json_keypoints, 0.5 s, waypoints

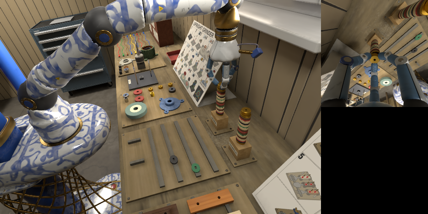R 662 -99 184, -1 0 -100, -97 -23 1, 20, tips 0 -17 146, 16 9 146, -16 9 146. Base. Camera 393 -598 532, 8 79 -61, 97 -21 -14
{"arm": {"points": [662.5, -99.0, 303.9, 681.3, -94.2, 183.7, 642.0, -103.2, 184.0], "thumb": [0.0, -17.4, 146.4], "index": [15.7, 9.4, 146.2], "middle": [-16.3, 9.0, 146.3]}, "base": [0.0, 0.0, 0.000]}

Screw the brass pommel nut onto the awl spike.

{"arm": {"points": [662.0, -100.2, 305.2, 680.5, -87.8, 185.1, 641.2, -111.4, 185.3], "thumb": [0.0, -20.6, 146.7], "index": [18.7, 10.7, 146.6], "middle": [-19.0, 10.4, 146.5]}, "base": [0.1, 0.0, 0.000]}
